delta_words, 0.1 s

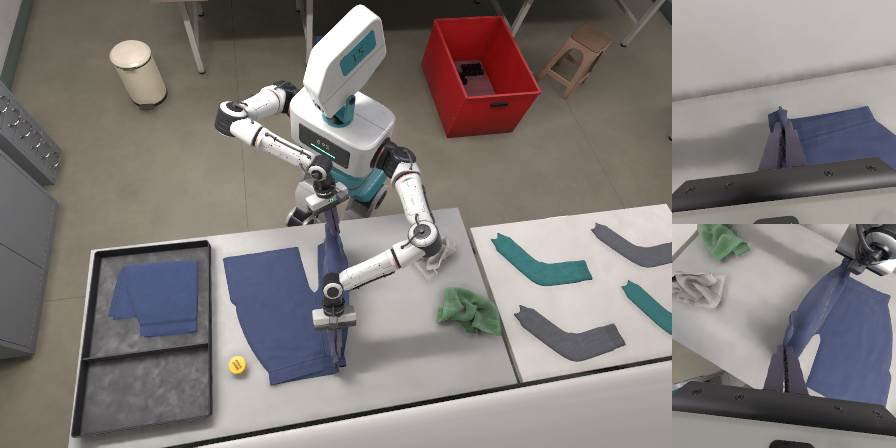R 77 1218 592, 22 91 -35, -85 1 -52, 4. L 88 1333 210, 9 78 -61, -99 0 -15, 6. Base. Camera 1429, 6 89 45, 100 -7 0

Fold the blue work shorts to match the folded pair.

R left 20 up 7 near 4 tipaway 1 cw 3 tipright 1 close 1 L left 7 up 3 near 2 tipnear 1 ccw 1 tipright 1 open 1 B500500500
